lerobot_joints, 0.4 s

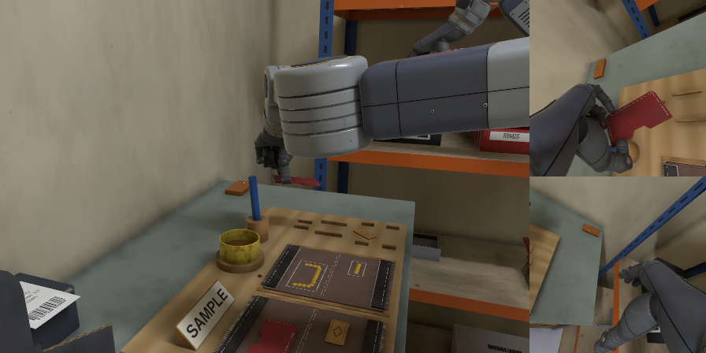R joints 63 80 -49 101 67 -99 24, 494 -328 1151, 0 0 -100, 100 0 0, 96, tips 15 -12 123, 21 106 124, 4 106 125, -13 107 122, -28 104 102. L joints 18 81 -86 59 82 -52 -2, 646 21 964, 0 0 -100, -74 67 0, 29, tips 16 -18 108, 16 -78 108, 7 -45 63, -10 -43 56, -22 -42 51. Torso joints 602. Base. Camera 130 679 1229, 62 -73 -29, -76 -65 0
{"right_j1.pos": 63.3, "right_j2.pos": 80.3, "right_j3.pos": -49.3, "right_j4.pos": 100.6, "right_j5.pos": 67.5, "right_j6.pos": -98.5, "right_j7.pos": 24.0, "right_grip.pos": 100, "right_thumb_x.pos": 14.9, "right_thumb_y.pos": -12.0, "right_thumb_z.pos": 123.1, "right_index_x.pos": 21.1, "right_index_y.pos": 105.6, "right_index_z.pos": 124.2, "right_middle_x.pos": 3.9, "right_middle_y.pos": 106.3, "right_middle_z.pos": 125.3, "right_ring_x.pos": -12.6, "right_ring_y.pos": 106.7, "right_ring_z.pos": 121.6, "right_little_x.pos": -28.1, "right_little_y.pos": 104.3, "right_little_z.pos": 102.2, "left_j1.pos": 18.2, "left_j2.pos": 81.2, "left_j3.pos": -86.2, "left_j4.pos": 59.2, "left_j5.pos": 81.8, "left_j6.pos": -51.5, "left_j7.pos": -1.9, "left_grip.pos": 30, "left_thumb_x.pos": 16.0, "left_thumb_y.pos": -17.9, "left_thumb_z.pos": 107.6, "left_index_x.pos": 16.4, "left_index_y.pos": -78.3, "left_index_z.pos": 108.2, "left_middle_x.pos": 6.6, "left_middle_y.pos": -45.1, "left_middle_z.pos": 62.6, "left_ring_x.pos": -10.0, "left_ring_y.pos": -43.1, "left_ring_z.pos": 56.3, "left_little_x.pos": -22.0, "left_little_y.pos": -42.0, "left_little_z.pos": 51.0, "t1.pos": 602.4, "forward.pos": 0.0, "left.pos": 0.0, "turn_left.pos": 0.0}

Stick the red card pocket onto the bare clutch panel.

{"right_j1.pos": 63.3, "right_j2.pos": 80.4, "right_j3.pos": -49.3, "right_j4.pos": 100.6, "right_j5.pos": 67.5, "right_j6.pos": -98.5, "right_j7.pos": 24.0, "right_grip.pos": 100, "right_thumb_x.pos": 14.9, "right_thumb_y.pos": -12.0, "right_thumb_z.pos": 123.1, "right_index_x.pos": 21.1, "right_index_y.pos": 105.6, "right_index_z.pos": 124.2, "right_middle_x.pos": 3.9, "right_middle_y.pos": 106.3, "right_middle_z.pos": 125.3, "right_ring_x.pos": -12.6, "right_ring_y.pos": 106.7, "right_ring_z.pos": 121.6, "right_little_x.pos": -28.1, "right_little_y.pos": 104.3, "right_little_z.pos": 102.2, "left_j1.pos": 20.1, "left_j2.pos": 78.3, "left_j3.pos": -80.4, "left_j4.pos": 57.2, "left_j5.pos": 91.8, "left_j6.pos": -58.1, "left_j7.pos": -28.4, "left_grip.pos": 14, "left_thumb_x.pos": 15.2, "left_thumb_y.pos": -29.8, "left_thumb_z.pos": 103.5, "left_index_x.pos": 18.4, "left_index_y.pos": -63.3, "left_index_z.pos": 103.1, "left_middle_x.pos": 6.6, "left_middle_y.pos": -45.1, "left_middle_z.pos": 62.4, "left_ring_x.pos": -9.7, "left_ring_y.pos": -42.6, "left_ring_z.pos": 56.9, "left_little_x.pos": -21.6, "left_little_y.pos": -42.0, "left_little_z.pos": 50.9, "t1.pos": 602.4, "forward.pos": 0.0, "left.pos": 0.0, "turn_left.pos": 0.0}
